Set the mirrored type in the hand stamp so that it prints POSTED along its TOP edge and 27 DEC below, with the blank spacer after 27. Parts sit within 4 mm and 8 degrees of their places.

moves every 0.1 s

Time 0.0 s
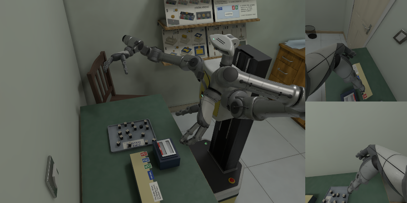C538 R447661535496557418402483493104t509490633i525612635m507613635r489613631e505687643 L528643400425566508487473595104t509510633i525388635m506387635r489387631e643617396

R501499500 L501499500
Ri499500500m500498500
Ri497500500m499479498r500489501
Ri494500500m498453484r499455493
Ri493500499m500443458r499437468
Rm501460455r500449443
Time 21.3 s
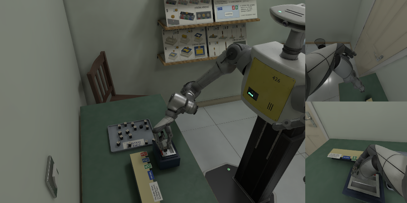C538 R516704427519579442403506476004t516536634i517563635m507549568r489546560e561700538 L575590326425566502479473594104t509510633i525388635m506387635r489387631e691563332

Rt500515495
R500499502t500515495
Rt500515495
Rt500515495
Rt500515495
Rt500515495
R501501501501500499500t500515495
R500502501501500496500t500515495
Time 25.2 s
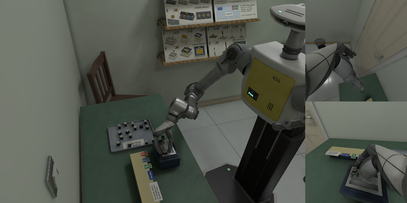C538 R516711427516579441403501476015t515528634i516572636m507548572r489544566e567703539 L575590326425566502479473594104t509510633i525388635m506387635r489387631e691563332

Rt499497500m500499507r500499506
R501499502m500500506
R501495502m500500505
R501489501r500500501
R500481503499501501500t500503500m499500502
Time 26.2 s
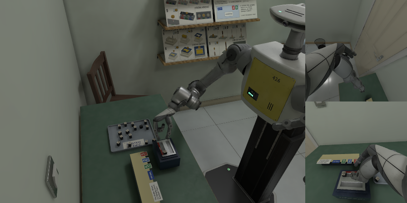C538 R514700440505577437400501493013t515529634i516570635m506547580r489543571e571702546 L575590326425566502479473594104t509510633i525388635m506387635r489387631e691564332

R496511543496520501500
R496516540497520501500
R496520537497520501500
R496525536497521501500
R497530534497520501500e548511496
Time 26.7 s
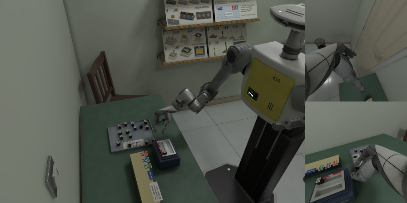C538 R510708460481573434404500528013t515530634i516571635m506547580r489543571e594708550 L575590326425566502479473594104t509510633i525388635m506387635r489387631e691563332

R498533530498517501500
R498531524499512501500
R499525516499507501500
R500517509499504501500
hold
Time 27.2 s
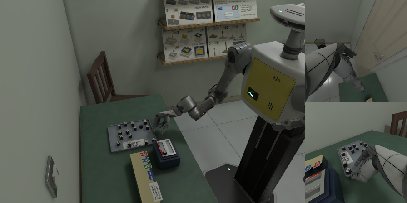C538 R508722470468571437411500546013t515530634i516571635m506547580r489543571e610711548 L575590326425566502479473594104t509510633i525388635m506387635r489387631e691563332

Ri501500500
hold
hold
R495500493
R489501485i499500500
R487505482e483506484
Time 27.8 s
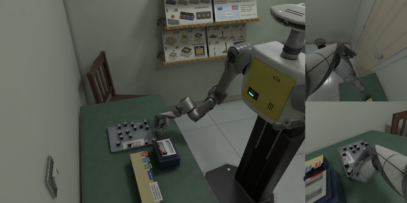C538 R507722468468571437411500546013t515530634i517571635m506547580r489543571e608712545 L575590326425566502479473594104t509510633i525388635m506387635r489387631e691563332

R490510485e488504487
R495512491
R499511497
hold
hold
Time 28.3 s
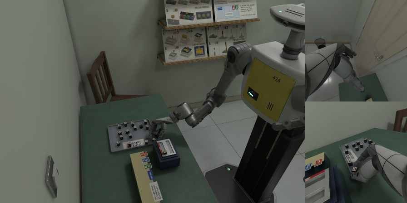C538 R503728463468571437411500546013t515530634i517571635m506547580r489543571e606713541 L575590326425566502479473594104t509510633i525388635m506387635r489387631e691563332

hold
R500500501t501503500i500498500
Rt501504500i500496500
Rt501504500
Rt501504500i500496500
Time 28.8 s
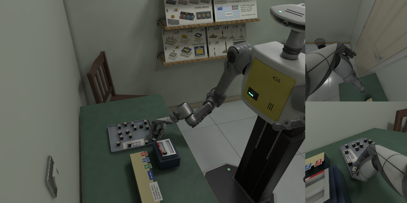C538 R503728463468571437411500546008t516533634i517568635m506547580r489543571e606713541 L575590326425566502479473594104t509510633i525388635m506387635r489387631e691563332

Ri500496500
Rt500503500i500496500
Rt500502499i500498499
Rt500507498i501493498m500500498r500501498
Rt501513496i502488496m500500496r500500497
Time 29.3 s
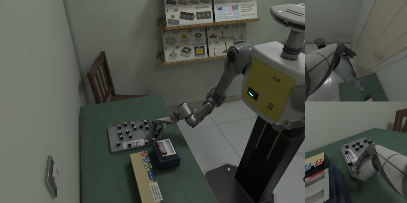C538 R503728463468571437411500546005t516535634i517565635m506547580r489543571e606713541 L575590326425566502479473594104t509510633i525388635m506387635r489387631e691563332

Rt501513496i502488496r500500497
Rt501514496i502487496m500500497r500500497
Rt501514496m500500497r500500497
Rt501514496m500500497r500500497
Rt501514496m500500497r500501497
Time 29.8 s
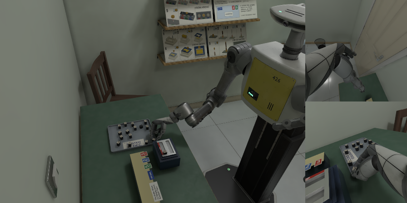C538 R503728463468571437411500546003t516536634i517564635m506547574r489544565e606713541 L575590326425566502479473594104t509510633i525388635m506387635r489387631e691563332

Rt501513496m500500497r500501497
R500494501t501513496m500500497r500501497
R500484501t501513496m500500497
R500472500500496500500t501513496m500500497r500501498
R500462498500489499500t501513496m500501497e470488522
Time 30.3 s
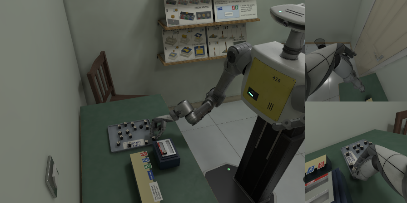C538 R503722463469571437410500544003t516536634i517564635m507548570r489545561e603713542 L575590326425566502479473594104t509510633i525388635m506387635r489387631e691563332

R501459494500484499500t501513496i502487495r500502499e461483529
R503462490500482499500t501513496e459480527
R505469485499482498500t501513496e461481521
R506474480499481498500t501513496
R508481475500481498500t501513496
